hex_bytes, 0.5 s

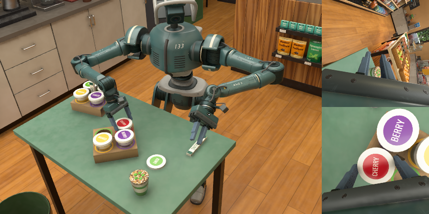R -237 945 1203, 27 94 -21, -62 0 -79, 86. L 84 810 910, -38 42 -83, -73 -69 -1, 24. Base. Camera 1048, -4 58 81, 100 6 0

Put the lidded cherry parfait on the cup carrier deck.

7FC80180C80080080013D800800800800800800C82800800800
